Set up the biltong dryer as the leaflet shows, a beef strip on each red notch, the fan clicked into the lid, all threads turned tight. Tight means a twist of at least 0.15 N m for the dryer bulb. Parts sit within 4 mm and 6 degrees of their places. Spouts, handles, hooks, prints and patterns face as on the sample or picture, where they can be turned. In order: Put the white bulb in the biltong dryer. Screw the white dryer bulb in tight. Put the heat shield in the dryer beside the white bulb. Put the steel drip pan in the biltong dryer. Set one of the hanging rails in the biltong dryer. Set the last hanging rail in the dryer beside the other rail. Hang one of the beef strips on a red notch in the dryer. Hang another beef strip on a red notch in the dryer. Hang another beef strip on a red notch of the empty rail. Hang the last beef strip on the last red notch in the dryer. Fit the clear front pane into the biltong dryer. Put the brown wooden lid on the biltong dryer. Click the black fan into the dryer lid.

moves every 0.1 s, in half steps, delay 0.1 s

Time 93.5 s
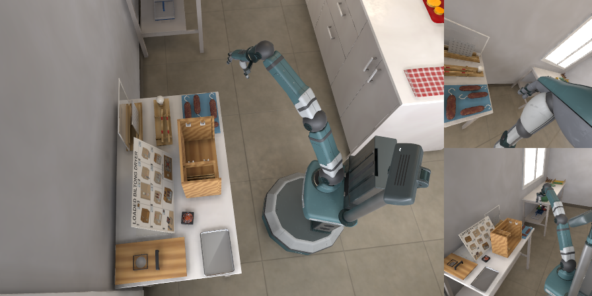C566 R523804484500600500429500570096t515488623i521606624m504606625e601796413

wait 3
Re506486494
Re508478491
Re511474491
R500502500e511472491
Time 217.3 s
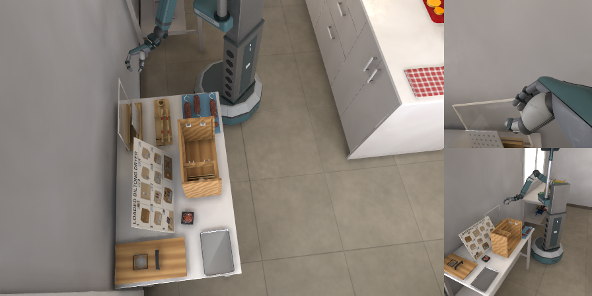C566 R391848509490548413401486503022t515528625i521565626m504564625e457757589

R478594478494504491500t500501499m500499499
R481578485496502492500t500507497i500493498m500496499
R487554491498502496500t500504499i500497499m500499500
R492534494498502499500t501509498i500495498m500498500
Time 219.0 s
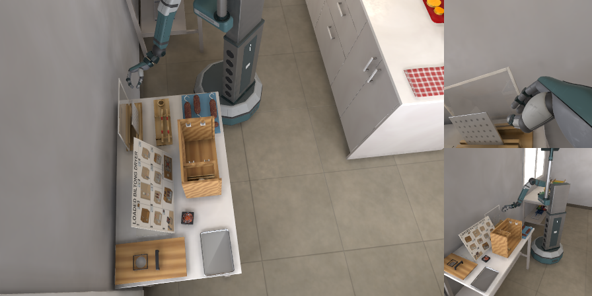C566 R386869504491545411400493506014t515532624i521561625m504561625e451776582

R504530483478502497500m500501500
R503532463478500497500i500501500
R500528450487498498500
R497524443494496498500
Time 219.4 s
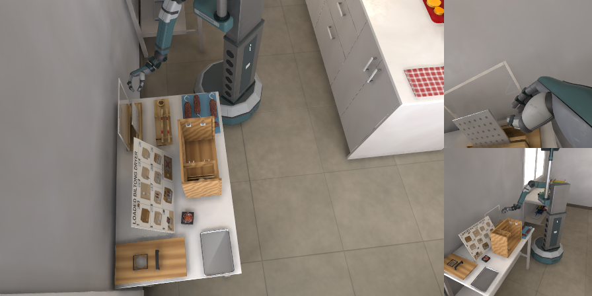C566 R386874500491532406400496508015t515531624i521562625m504562625e450785580

R497520438497494501500
R496518440499494502500
R497514450500496500500
R498512460500496500500
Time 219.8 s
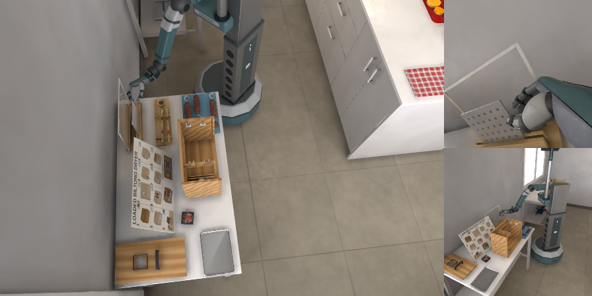C566 R386879485495529404400496504016t515531624i521562625m504562625e453799576

R497508472500498500500
R498506482
R499502490
R499502497500500500500
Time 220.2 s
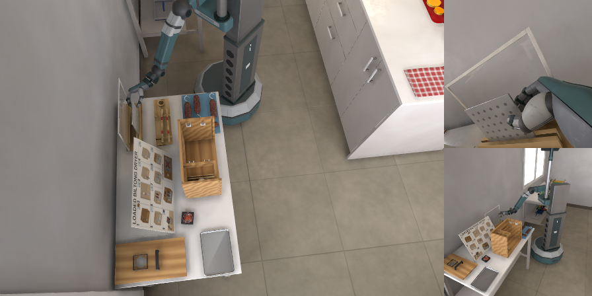C566 R386881480497529404400496502016t515531624i521562625m504562625e454804575

R500500500
hold
Rt500504500i500495500m500495500
hold
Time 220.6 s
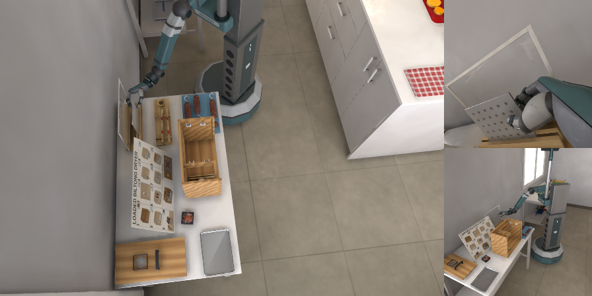C566 R386881479497529404400496502014t515532624i521562625m504561625e454804575

Ri500495500m500495500
Rt500503500i500495500m500495500
Rt500503500i500495500m500495500
Rt500503500i500495500m500495500
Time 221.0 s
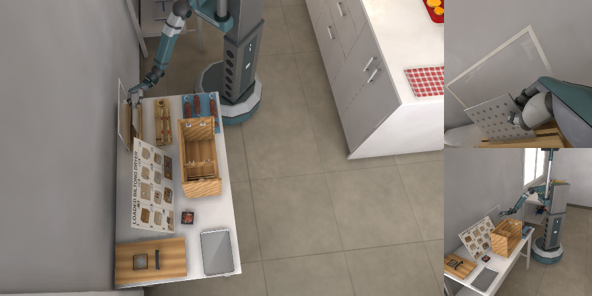C566 R386881479497529404400496502005t515536624i521556626m504555625e454804575

Rt500503501i500495500m500496500
Rt501507498i500495498m500498499
Rt503523489i499485492m501493495
Rt505537479i498476486m501488492
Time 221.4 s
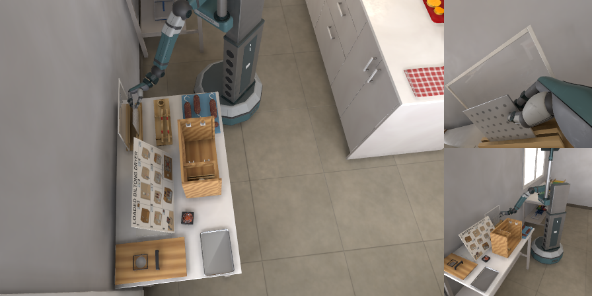C566 R386881479497529404400496502000t515538624i521552625m504553625e454804575

Rt506539476i497474484m501486491
hold
Ri497474485m501486492
Rt506537478
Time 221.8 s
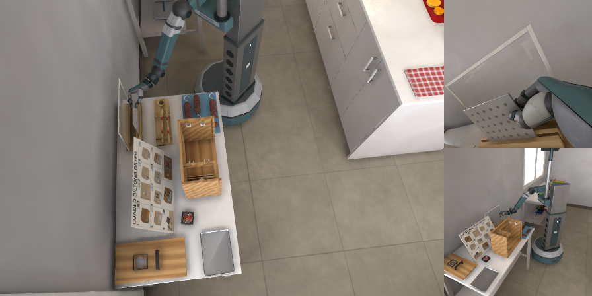C566 R386881479497529404400496502000t515540623i521552625m502552624e454804575

hold
R502498501
R500490500
R500478500
R500466500
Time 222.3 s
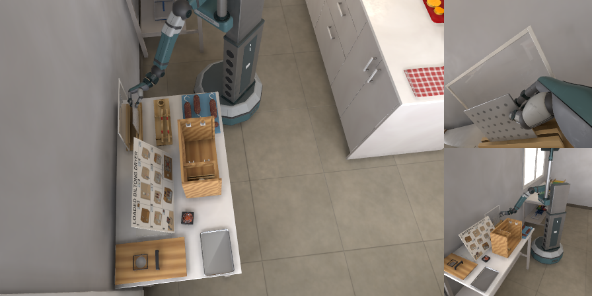C566 R385880479497529404400496502000t515540623i521552625m501552624e454802575

R502460501
R502464501
R501474498
R501486498
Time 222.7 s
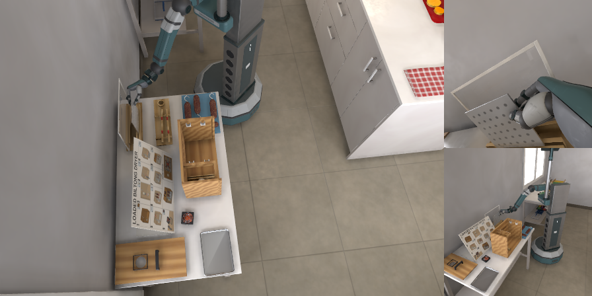C566 R386873480497529404400496502000t515540623i521552625m501552624e454795575

hold
hold
R500478500t505538478i497473484m504486492
R500456500
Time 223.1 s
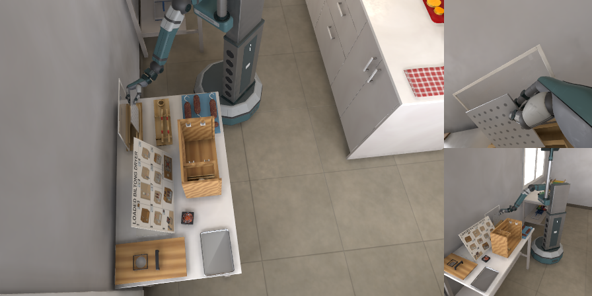C566 R386871479497529404400496502000t515540623i521552625m501552624e454794575

R502432501
R502418501
R501408498
R501408498
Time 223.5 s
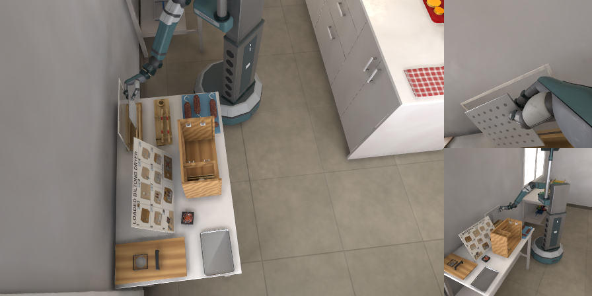C566 R385859479497529404400496502000t515540623i521552625m503552624e455783576

R503408499
R502408501
R502408501
R502408501
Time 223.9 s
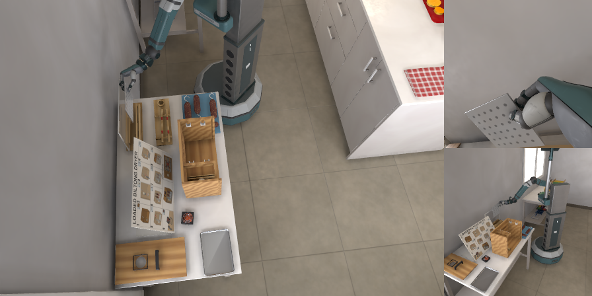C566 R386837480497529404400496502000t515540623i521552625m503552624e459765581

R501408513
R498410532498504499500
R494424563498506499500
R491442590499510502500
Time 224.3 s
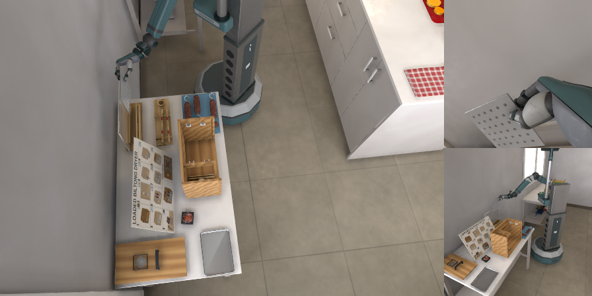C566 R385818484495529404400497504000t515540623i521552625m503552624e463751589

R492458607499512502500
R491468616500514500500
R490470618500514500500
R489472615499514502500
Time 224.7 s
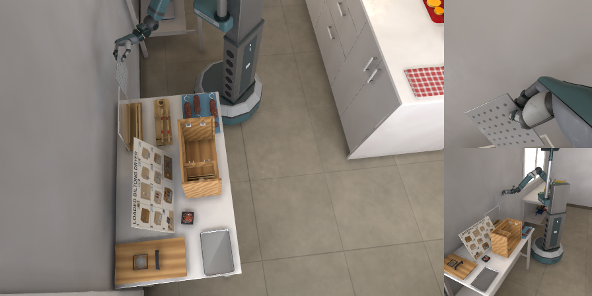C566 R383809508486529405401496513000t515540623i521552625m503552624e466738601

R490476606499514502500
R492478593500512500500
R492484567500510500500
R494490542
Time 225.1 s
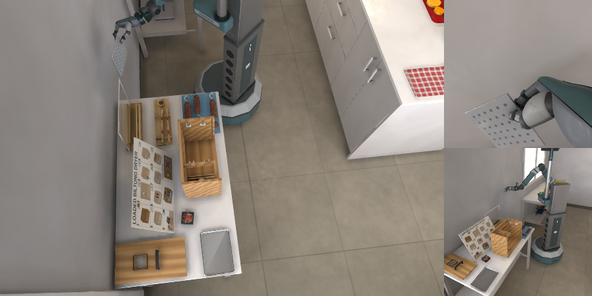C566 R380804529477528407403495523000t515540623i521552625m503552624e470731611

R497496519500502500500
hold
hold
hold
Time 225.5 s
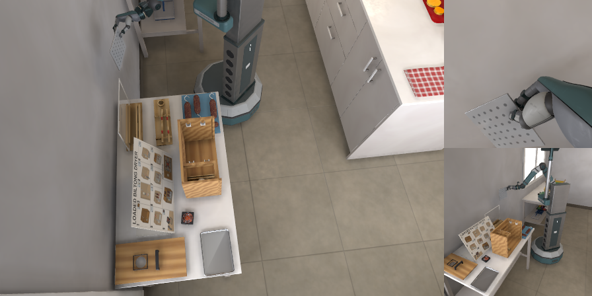C566 R380803533475529408403495525000t515540623i521552625m503552624e471730612

B498500499
B493500496
B486500492
B478500491
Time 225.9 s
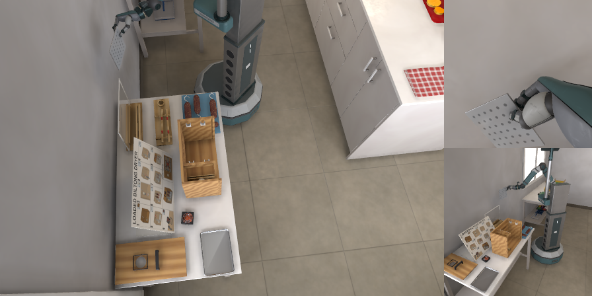C566 R379803534473529408404496527000t515540623i521552625m503552624e472730612

B470500491
B463500489
B457500485
B451500480
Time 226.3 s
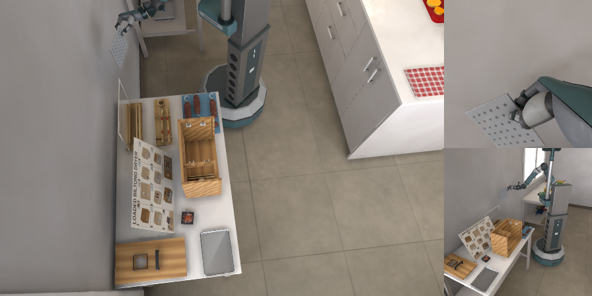C566 R382803535468529410405495532000t515540623i521552625m503552624e479730607

B446500476
R502498501499500502500 B441500471
B437500467
B433500463
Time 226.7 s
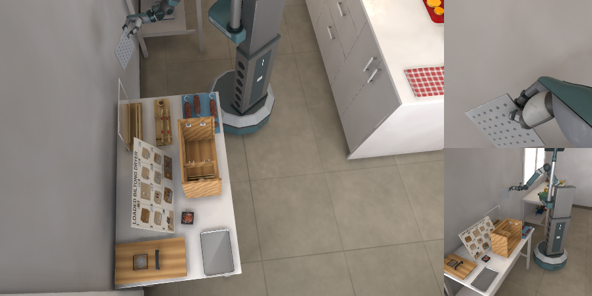C566 R391803532460528413409495540000t515540623i521552625m503552624e494730595

R500500500 B431500460
B429501456
B428501454
B427501454
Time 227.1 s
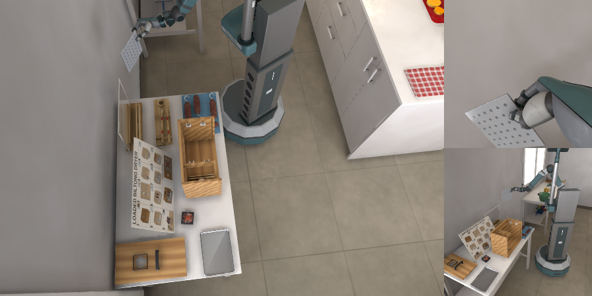C566 R402803527450528418414495551000t515540623i521552625m503552624e511730578

B428501454
B430502453
B432502454
Ri498472483m502486492 B434502457
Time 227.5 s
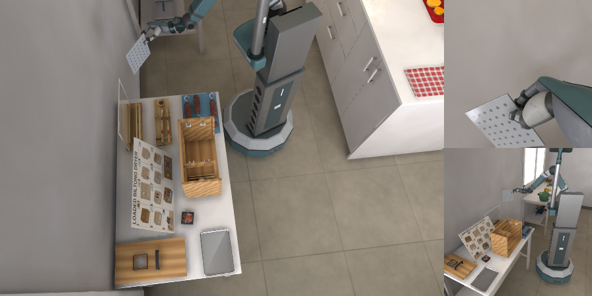C566 R413803522438528427423495563000t515540623i521552625m503552624e530730554

B438501461
B443501464
B449501466
Rt506538478m503485492 B454501469
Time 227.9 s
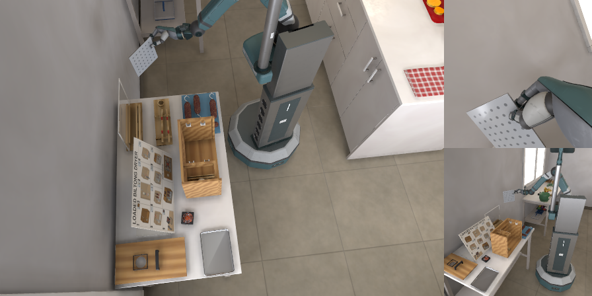C566 R421803517430528434430495571000t515540623i520552625m502552624e540730536

B461501475
B467500479
Rm500487493 B475500484
R500500500 B482500488
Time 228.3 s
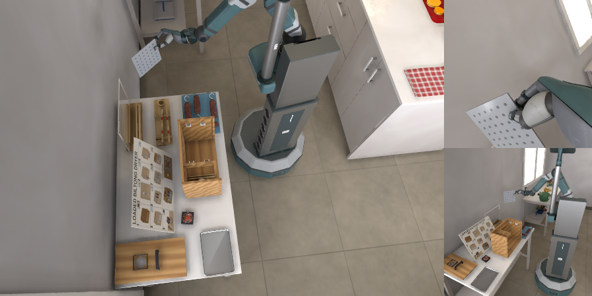C566 R425803514426528439435495576000t516540623i520552625m506552625e545730526

Rm499488494 B490500493
hold
hold
hold
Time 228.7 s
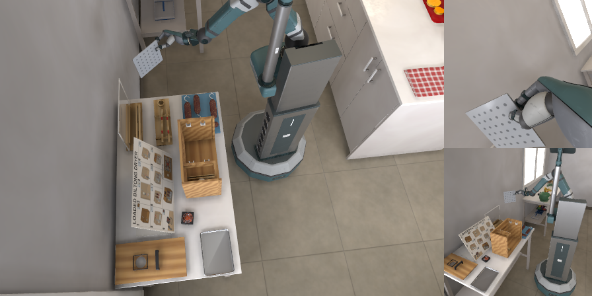C566 R426803513425528440437495577000t515540623i520552625m508552625e546730524

hold
B500500500
B498500499
B494500499
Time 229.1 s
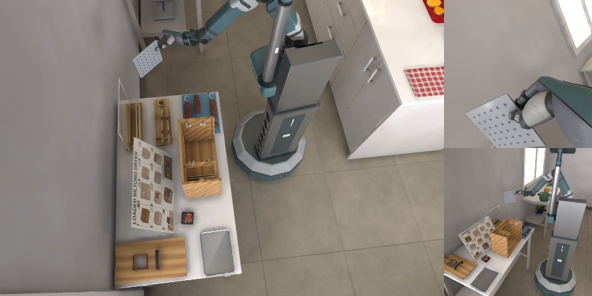C566 R426803513425528440437495577000t515540623i520552625m508552625e546730524

B489500499
B484500498
B478500497
B473500496
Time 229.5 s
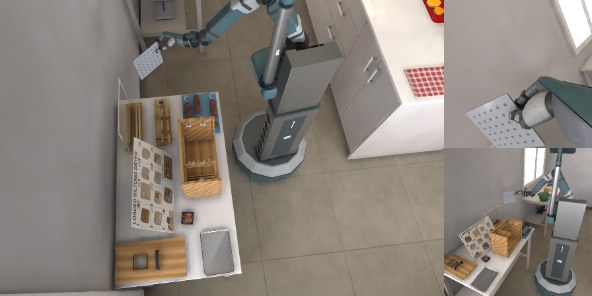C566 R427803509425528440437495577000t515540623i520552625m508552625e548730517

B468500496
B464500495
B460500495
Rt506538478i498473484m497487493 B456500494
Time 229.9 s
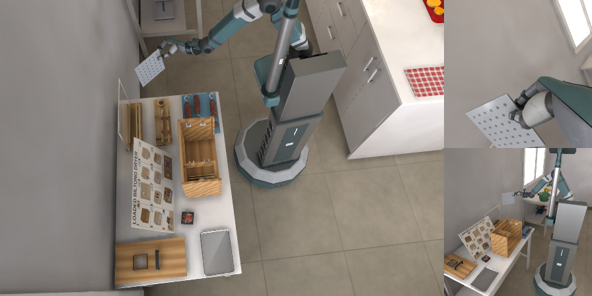C566 R431803497424528441438495578000t515540623i520552625m508552625e552730503

B451500494
B447501494
B444501494
B441500495
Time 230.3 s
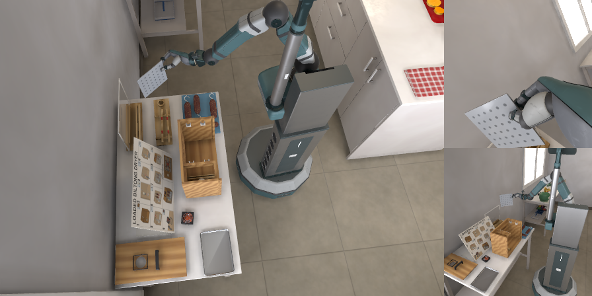C566 R435803482423528443439495579000t516540623i521552625m508552625e556730488

Rt507538478m497486492 B437500496
B434500493
B432501492
B430501492
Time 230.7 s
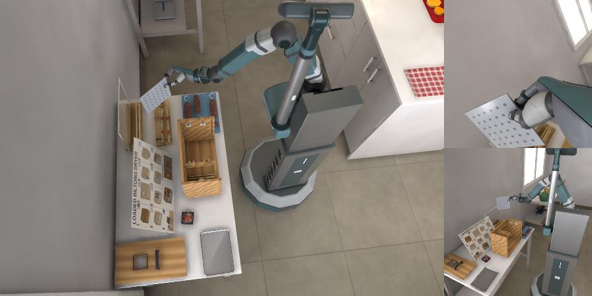C566 R441803458422528444440495580000t516540623i521552625m508552625e562730463

B429501494
B426500494
B425500494
B425501492
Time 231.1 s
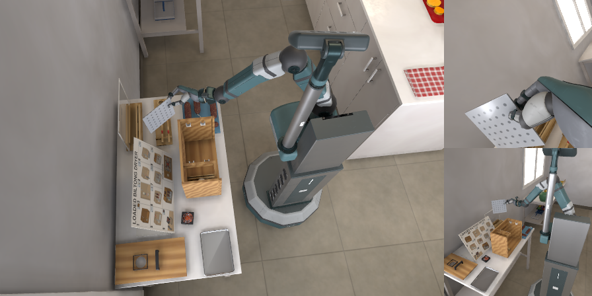C566 R448803428421528446442495581000t516540623i521552625m507552625e569730426

B424501491
B424501493
B424500494
Rm498485491 B426500493
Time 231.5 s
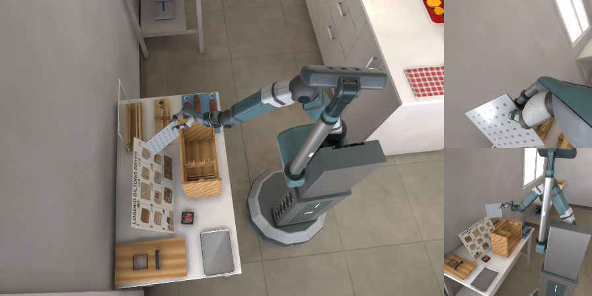C566 R453803404420528447444495583000t516540623i521552625m507552625e574730403

B426501492
B427501491
Rt508538477m501487492 B429500494
B431500495
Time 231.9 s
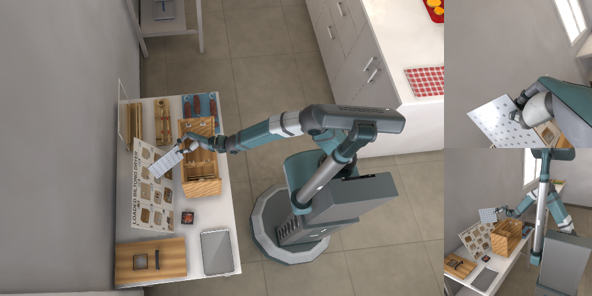C566 R459803373418528450446495584000t515540623i521552625m503552625e580730365

B433500493
Rm498486491 B436501492
B439501493
B442500495
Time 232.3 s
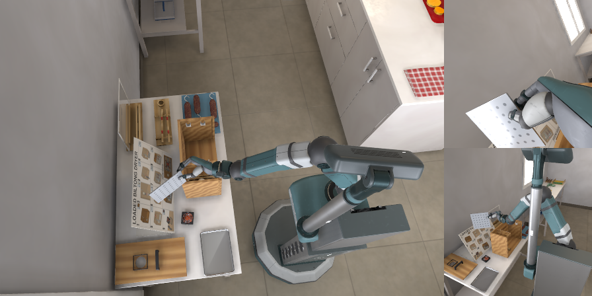C566 R463803351417528451448495585000t517540623i521552625m508552625e583730345

B446500497
B450500495
B453500494
B457500495
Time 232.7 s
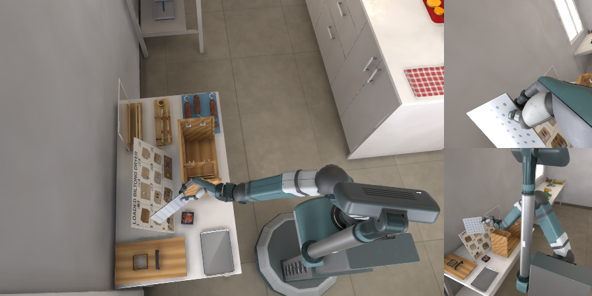C566 R466803329417528452449495586000t517540623i521552625m507552624e586730322

B462500496
B467500496
B471500497
B476500497
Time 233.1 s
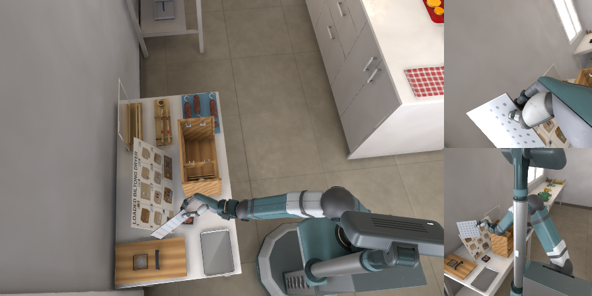C566 R468803314416528453450495587000t517540623i521552625m507552624e588730303

B481500498
B486500499
B491500499
hold
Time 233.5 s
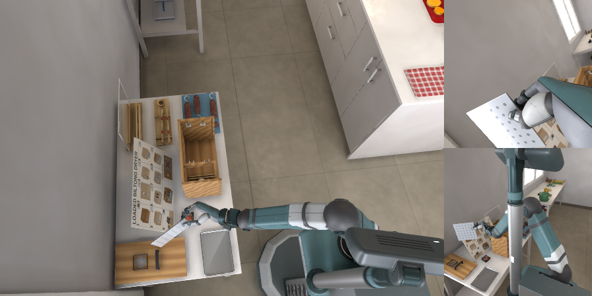C566 R469803307416528454451495587000t517540623i521552625m507552624e589730298

hold
hold
hold
hold
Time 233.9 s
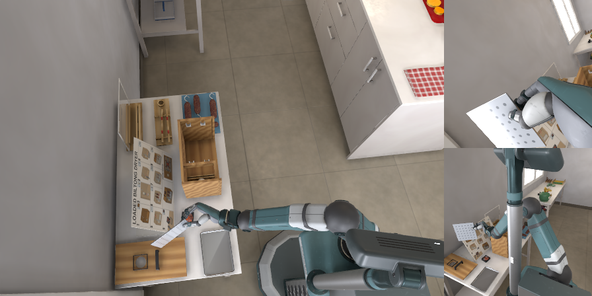C566 R469803307416528454451495587000t517540623i521552625m507552624e589730297

R512500515500502500500m498485491
R526500534500506500500
R545498556499510502500
R558498572499514502500m500487493
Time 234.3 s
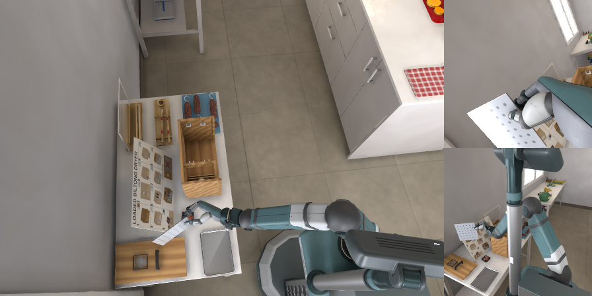C566 R472803312414528457453495588000t516540623i521552625m504552624e592728299

R568500586499518502500
R571500592501520503500
R573500596501522503500m497484490
R573500596499522502500
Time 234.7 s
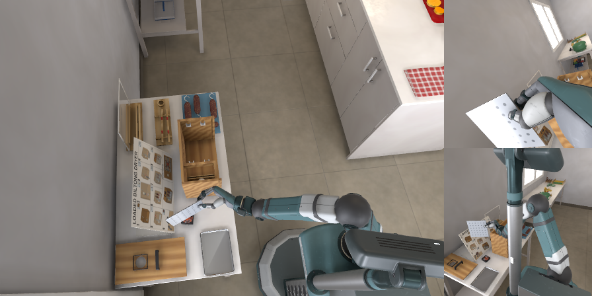C566 R485803328410527467464494593000t517540623i521552625m509552625e597726302

R573498596499522502500
R573500596502524501500m499486491
R575500597502524501500
R575500597499524502500m500487492
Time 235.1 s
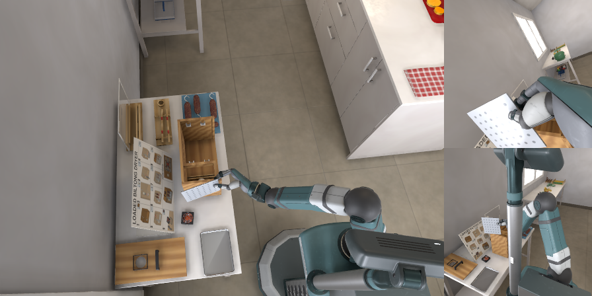C566 R500803348405526482480494598000t516540623i521552625m505552624e603724306

R575498597499524502500m501488493
R575500597501524503500
R574504599501524503500m502489494
R574512599502524501500
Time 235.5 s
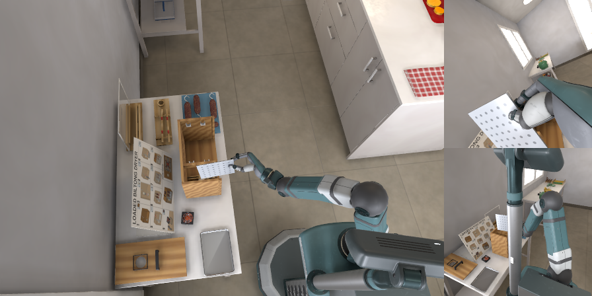C566 R517803371403525501499494600000t516540623i521552625m503552624e609723312

R569534591502524501500
R563560580499520502500m500486492
R544588560499516502500
R528606540500510500500
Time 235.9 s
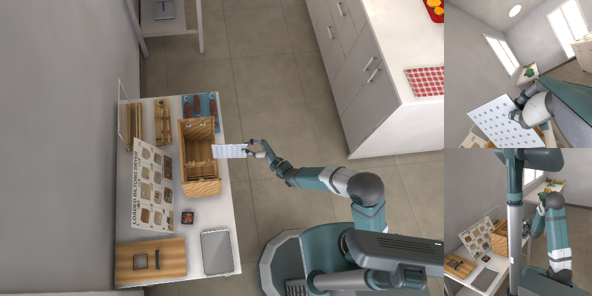C566 R530812389404524516515494599000t516540623i521552625m504552625e605729323

R516616520m501488493
R507620507
R503620502m502489494
R502620501m503491495
